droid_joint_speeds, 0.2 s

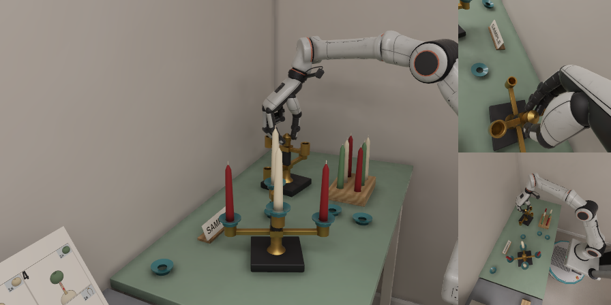R joints 16 39 57 -2 86 -90, 740 -110 185, -15 -13 -98, 71 68 -20, 22, tips 19 42 176, 34 84 178, 9 85 178, -14 57 89, -30 56 80. Torso joints 368. Base. Camera 111 1088 627, 55 -76 -34, -82 -58 -3

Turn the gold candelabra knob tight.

[-0.09, -0.41, 0.64, -0.06, -0.97, 1.80, 0.95, 0.000, 0.000, 0.000, 0.000, 0.000, 0.000, 0.000, 0.000, 0.000, 0.001, 0.002, -0.013, 0.000, 0.001, -0.005, 0.000, 0.000, 0.000, 0.00]
